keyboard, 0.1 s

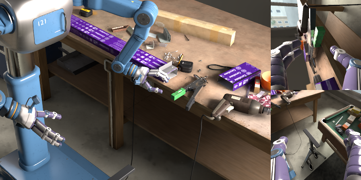R -249 981 1169, 83 55 11, 18 -8 -98, 126, tips 0 -75 146, 12 74 147, -12 74 147. L 147 1241 1814, 90 34 -27, -30 94 16, 66, tips 0 42 146, 12 -41 147, -12 -41 147. Camera 1292, 1 57 82, 100 -1 0

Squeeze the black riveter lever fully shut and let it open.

L> d10 f7 s1 k1 e1 l3 x8 thumb 0 -2 0 index 0 2 0 middle 0 2 0
